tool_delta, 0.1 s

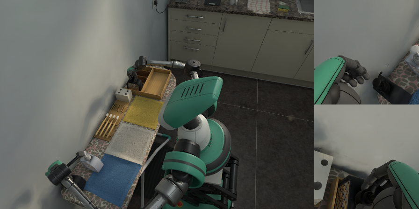R -225 1013 1114, 0 100 0, -78 0 63, 26, tips 15 27 124, 21 66 125, 3 69 125, -12 62 121, -28 63 109. L -467 907 358, -1 100 0, 79 1 -61, 54, tips 15 -12 125, 21 -81 125, 4 -81 125, -12 -82 122, -28 -84 109. Base. Camera 1903, -4 76 65, 100 5 0

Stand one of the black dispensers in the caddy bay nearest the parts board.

R500500504500500500485t502526491i499485495m501488495r500501500l500500500 L500500500500500500501t500500500i500499500m500500500r500500500l500501500
